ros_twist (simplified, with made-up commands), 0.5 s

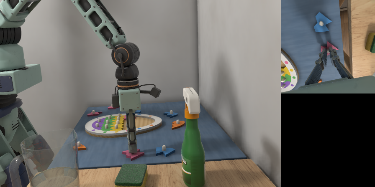R 501 -269 34, 0 0 -100, 9 -100 0, 11. Base. Camera 542 -1088 373, -1 98 -21, 100 -1 -6

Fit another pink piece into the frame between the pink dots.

twist: {linear: {x: -0.004, y: 0.058, z: 0.092}, angular: {x: 0.00, y: 0.00, z: -0.09}}
gripper: {position: 0.000}
cmd_vel: {linear: {x: 0.000, y: 0.000}, angular: {z: 0.000}}
